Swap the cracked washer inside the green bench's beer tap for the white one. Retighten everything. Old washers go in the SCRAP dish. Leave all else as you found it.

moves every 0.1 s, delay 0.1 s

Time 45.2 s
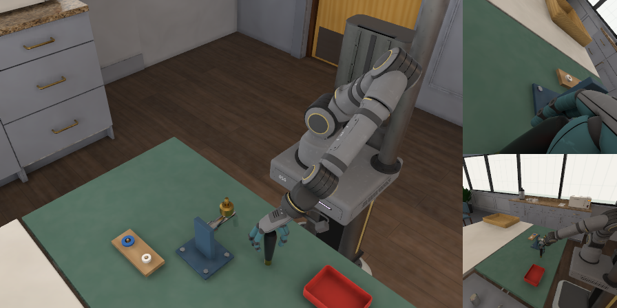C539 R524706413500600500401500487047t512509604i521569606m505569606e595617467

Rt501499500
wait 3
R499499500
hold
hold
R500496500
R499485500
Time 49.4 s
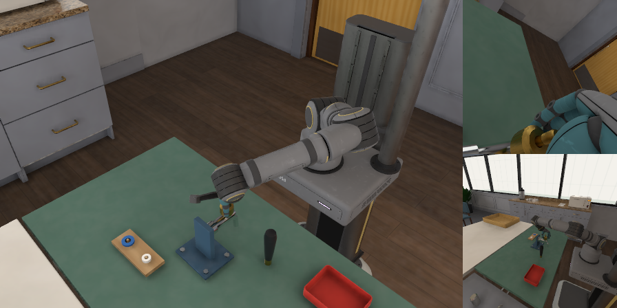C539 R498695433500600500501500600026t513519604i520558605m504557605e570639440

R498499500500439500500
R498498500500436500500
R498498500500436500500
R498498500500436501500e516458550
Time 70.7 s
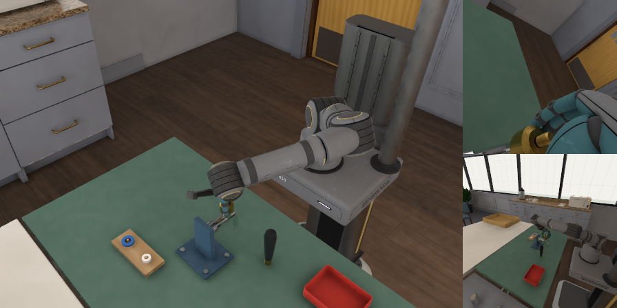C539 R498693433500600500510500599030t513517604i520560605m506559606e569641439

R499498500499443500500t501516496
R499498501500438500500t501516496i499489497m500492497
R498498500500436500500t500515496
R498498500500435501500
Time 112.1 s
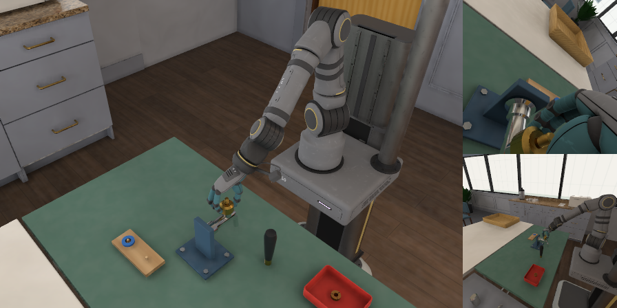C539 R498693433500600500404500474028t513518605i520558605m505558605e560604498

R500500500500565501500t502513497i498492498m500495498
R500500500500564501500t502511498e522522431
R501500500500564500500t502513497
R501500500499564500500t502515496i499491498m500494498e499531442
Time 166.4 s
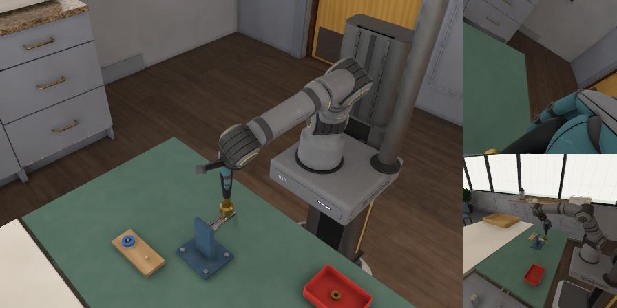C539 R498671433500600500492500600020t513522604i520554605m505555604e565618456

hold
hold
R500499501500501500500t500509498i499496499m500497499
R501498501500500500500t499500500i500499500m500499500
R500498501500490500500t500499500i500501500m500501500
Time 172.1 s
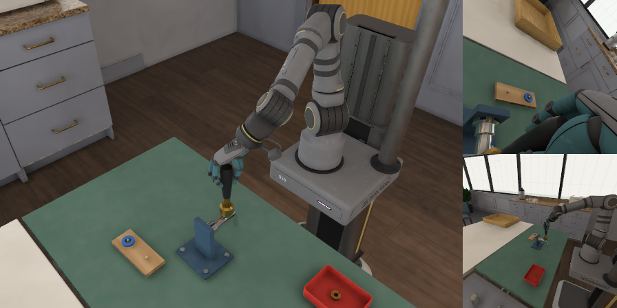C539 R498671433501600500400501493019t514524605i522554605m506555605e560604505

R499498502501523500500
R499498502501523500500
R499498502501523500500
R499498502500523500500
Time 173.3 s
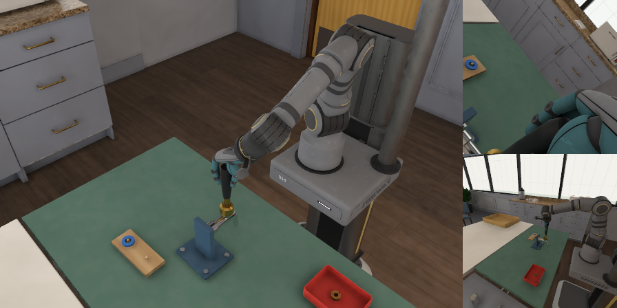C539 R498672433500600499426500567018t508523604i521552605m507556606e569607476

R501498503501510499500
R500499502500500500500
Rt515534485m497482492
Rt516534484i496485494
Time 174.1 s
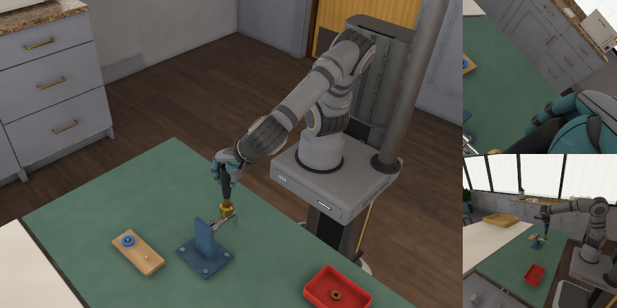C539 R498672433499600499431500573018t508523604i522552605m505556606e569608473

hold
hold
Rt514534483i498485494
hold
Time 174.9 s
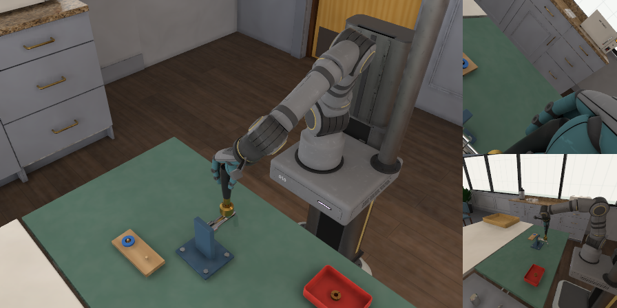C539 R497672433499600499431500572020t512522605i521552605m505557606e569608473

R501495502t500499500i498502500m500502500
R501486501500498499500t500499500i499502500m500502500
R500473501500495499500t500493499i500507500m500507500
R500459500500492500500t501488499i500514500m500511500
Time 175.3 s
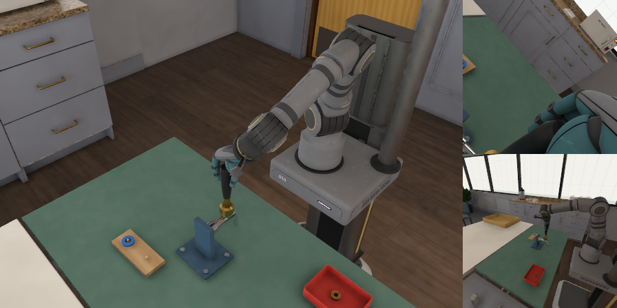C539 R498669433500600500430500572026t511519605i519557605m505559606e569608473

R501450502500489500500t501484499i500521499m500515500
R504447504500485500500t501487500i501515500m500513500
R509449510501481500500t501493500i501508500m500507499
R517455518501476499500i501501500e470494568
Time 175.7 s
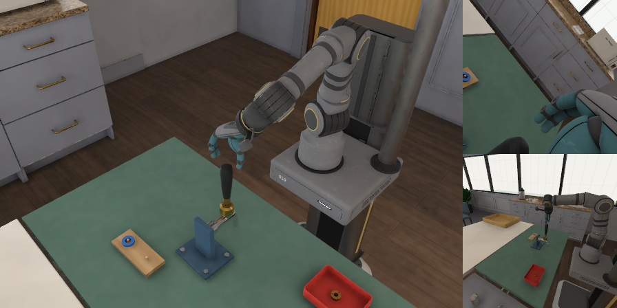C539 R499650434500600500419500558060t513503604i520576605m505575606e567604486

R520462522500474499500
R518469521500477500500
R514478515500483501500
R508488508
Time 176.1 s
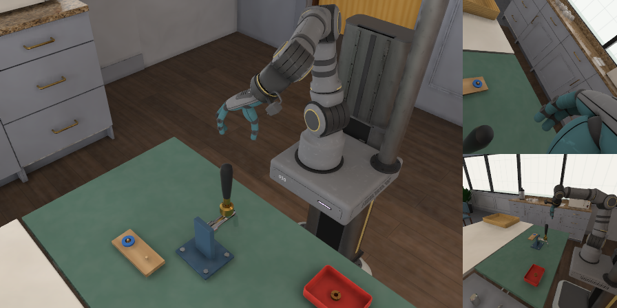C539 R505639441500600500407500536060t513503604i520576605m505575605e557604505

R503495503500496500500
hold
hold
hold
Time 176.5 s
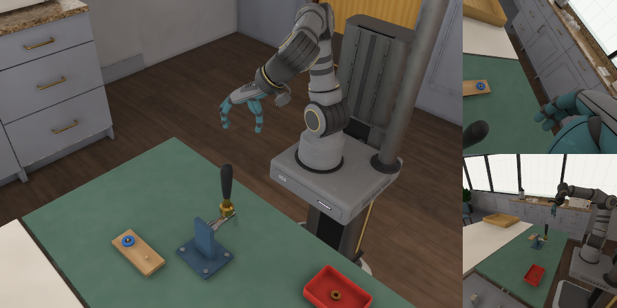C539 R507637442500600500405500531060t513503604i520576605m505575605e555606510

hold
hold
R499502499
hold
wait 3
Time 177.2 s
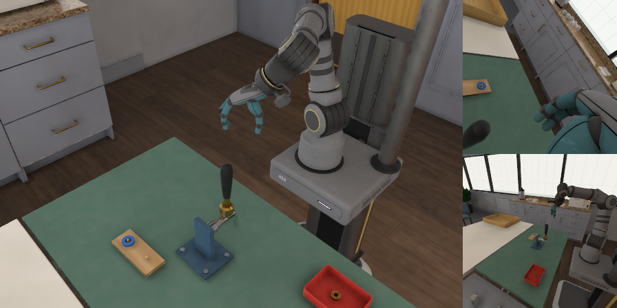C539 R507638442500600500405500531060t513503604i520576605m505575605e555606510

hold
hold
R499500499
hold
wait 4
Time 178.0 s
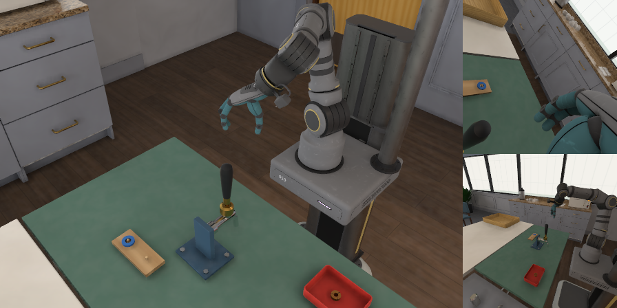C539 R507638441500600500405500531060t513503604i520576605m505575605e555606510

hold
hold
hold
hold
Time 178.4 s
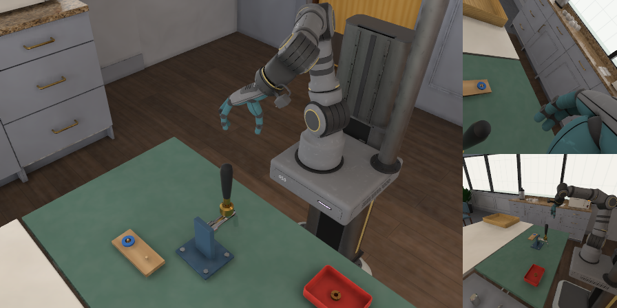C539 R507638441500600500405500531060t513503604i520576605m505575605e555606510

done
